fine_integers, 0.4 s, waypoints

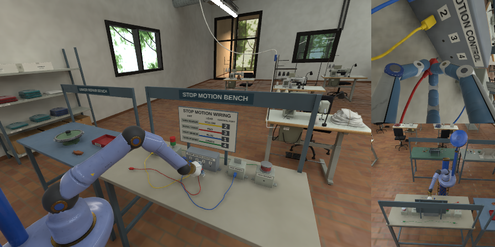R 669 -325 918, 80 -6 -60, 24 -88 41, 7, tips 0 -15 145, 4 2 140, -13 8 145. Base. Camera -165 -641 1604, 83 41 -37, 42 -91 -5
66933,-32464,91792,25177,5982,12351,707,0,-1488,14491,354,155,14000,-1340,847,14523,0,0,0

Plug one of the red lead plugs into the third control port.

69998,-31533,91265,25193,5913,12172,0,-100,215,13488,-98,-129,13741,454,-1055,13027,-20,1,0
